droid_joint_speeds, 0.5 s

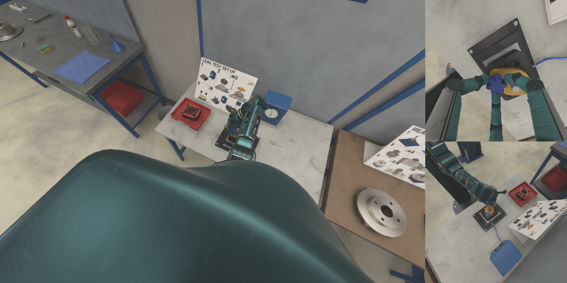R joints -11 31 68 40 -112 78, 505 145 171, 0 0 -100, 56 -83 0, 31, tips 0 -24 153, 22 13 154, -20 12 153. Torso joints 811. Base. Camera 83 33 903, 36 23 -90, 53 -85 0

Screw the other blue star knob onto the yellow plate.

[0.00, -0.01, 0.02, 0.00, 0.01, 0.03, 0.93, 0.000, 0.050, -0.037, -0.063, -0.038, -0.064, 0.063, -0.037, -0.060, 0.000, 0.000, 0.000, 0.000]
